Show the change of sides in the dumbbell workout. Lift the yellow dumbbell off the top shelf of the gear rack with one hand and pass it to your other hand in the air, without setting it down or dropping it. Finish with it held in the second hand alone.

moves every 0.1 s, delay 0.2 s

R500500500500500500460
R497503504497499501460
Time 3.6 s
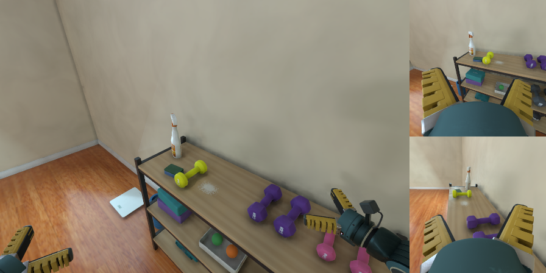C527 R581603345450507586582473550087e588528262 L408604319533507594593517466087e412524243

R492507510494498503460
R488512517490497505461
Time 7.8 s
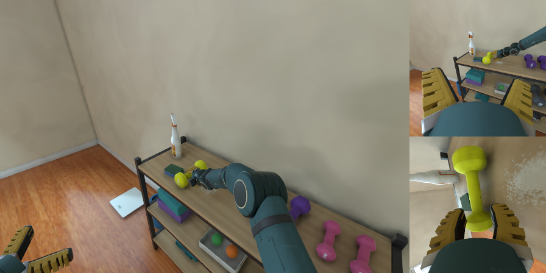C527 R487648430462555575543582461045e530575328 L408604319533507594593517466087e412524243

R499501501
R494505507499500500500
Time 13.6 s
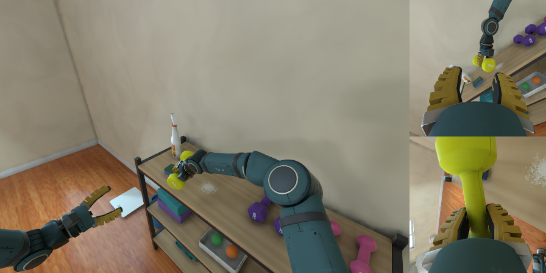C528 R473628412456571554582557493028e548567325 L430608356571496570544580460053e399541272

R495479472502485488500 L515502525510509512500
R496479471502485487500 L516503526510509513500
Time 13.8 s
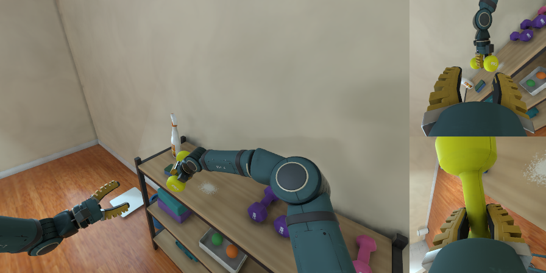C528 R472625406456575549587549502028e550564324 L434608361576497565534587464053e399544277

R496479471502485487500 L517503526510509513500
R496479471502485488500 L516502526511509512500
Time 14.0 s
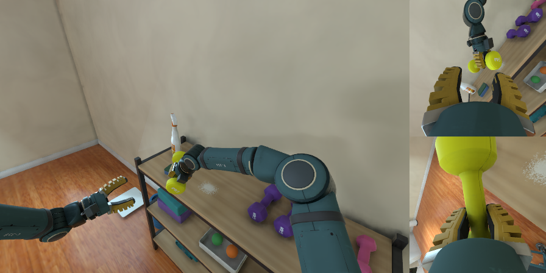C528 R471623402458578546590543509028e550563323 L436609366580499560526591468053e399545279

R496480473501486489500 L515502523510508511500
R496480474501487489500 L514503522509507511500
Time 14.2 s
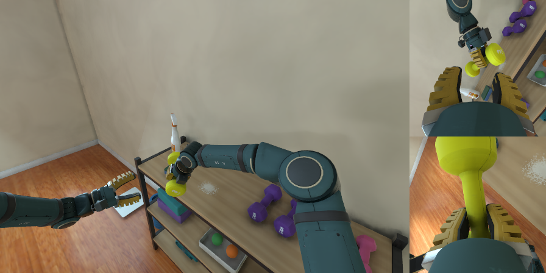C528 R471620394462583540592532522028e551558320 L441610373585503553512596475053e401549287

R496482477501489491500 L512502519508506510500
R496484481502490493500 L510501516507506508500
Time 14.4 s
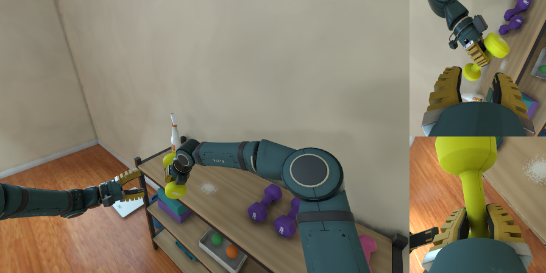C528 R470617390464586537592526529028e551557320 L443610377587505550505598480053e401550289

R498487486502493494500 L507501511505504506500
R499488490501495496500 L506501508503503505500
